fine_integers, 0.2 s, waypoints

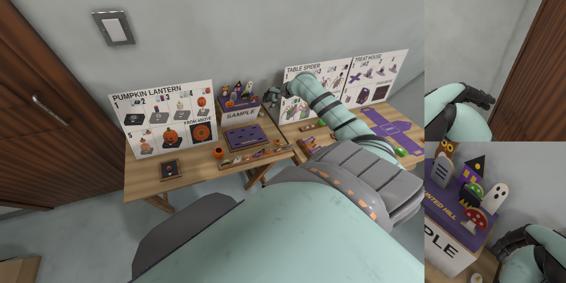R 388 -579 145, 3 10 -99, 94 -33 0, 50, tips 13 9 105, 17 73 106, 3 69 105. L 331 319 616, 92 -8 -39, -9 -100 0, 81, tips 13 10 103, 18 -89 104, 3 -89 105. Base. Head -32 54. Camera 81 -40 630, 45 -31 -84, -53 -85 3
38839,-57858,14466,-25089,-17850,-1271,4965,1311,892,10458,1738,7326,10567,329,6908,10522,33123,31877,61616,25723,-1094,17122,8060,1268,1029,10332,1783,-8898,10428,341,-8947,10526,0,0,0,-5604,9483

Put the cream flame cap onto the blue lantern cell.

40563,-60599,11162,-25439,-17939,-766,4422,1311,1192,10458,1738,7026,10567,329,6608,10522,33155,31880,61609,25718,-1073,17119,8060,1267,1024,10334,1784,-8896,10429,341,-8945,10527,5,14,0,-5576,9469
